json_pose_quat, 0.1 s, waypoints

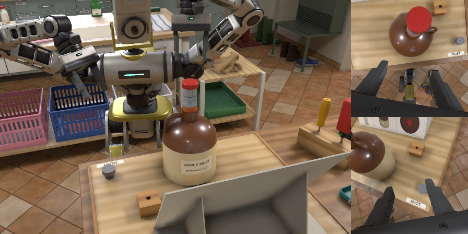R 408 -92 294, 42 46 -79, 71 -70 -3, 52. L 337 188 359, 28 -4 -96, -12 -99 0, 70. Base. Camera 1262 85 700, -86 5 -51, 7 100 -2
{"right": {"position": [0.408, -0.092, 0.294], "rotation": [0.139, -0.874, -0.360, -0.297], "gripper": 0.052}, "left": {"position": [0.337, 0.188, 0.359], "rotation": [0.010, 0.988, -0.061, 0.144], "gripper": 0.070}, "base": [0.000, 0.000, 0.000]}

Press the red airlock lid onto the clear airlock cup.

{"right": {"position": [0.408, -0.092, 0.295], "rotation": [0.138, -0.873, -0.363, -0.295]}, "left": {"position": [0.313, 0.190, 0.356], "rotation": [0.011, 0.988, -0.061, 0.142]}}
